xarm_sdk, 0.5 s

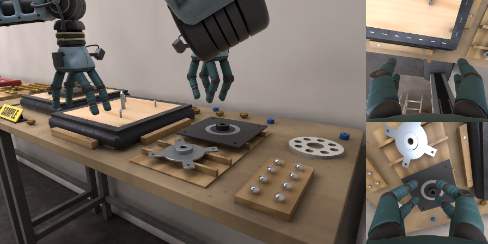R 577 -105 131, 0 0 -100, 49 87 0, 33, tips 19 -24 131, 19 25 131, -19 25 131, -19 -24 131. L 421 158 115, 0 0 -100, 0 -100 0, 112, tips 19 66 131, 19 -66 131, -19 -66 131, -19 66 131. Base. Camera 9 -354 255, 83 47 -30, 49 -87 -3
right.set_servo_cartesian([577.5, -104.8, 130.7, -179.9, 0.2, 150.5])
right.set_gripper_position(249)
right.move_thumb(18.6, -24.4, 131.0)
right.move_index(18.6, 24.5, 131.3)
right.move_middle(-18.6, 24.5, 131.3)
right.move_ring(-18.6, -24.0, 131.3)
left.set_servo_cartesian([420.9, 158.4, 115.5, -179.9, 0.0, 0.0])
left.set_gripper_position(850)
left.move_thumb(18.6, 66.1, 131.0)
left.move_index(18.6, -66.2, 131.0)
left.move_middle(-18.6, -66.2, 131.0)
left.move_ring(-18.6, 66.2, 131.0)
base.move(0.0, 0.0, 0.0)

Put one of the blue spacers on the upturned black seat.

right.set_servo_cartesian([578.7, -103.3, 130.5, -179.9, 0.3, 150.5])
right.set_gripper_position(253)
right.move_thumb(18.6, -24.1, 131.1)
right.move_index(18.6, 24.9, 131.4)
right.move_middle(-18.6, 24.9, 131.4)
right.move_ring(-18.6, -24.4, 131.3)
left.set_servo_cartesian([421.5, 159.1, 115.1, -180.0, 0.2, 0.0])
base.move(106.2, 63.2, -3.1)
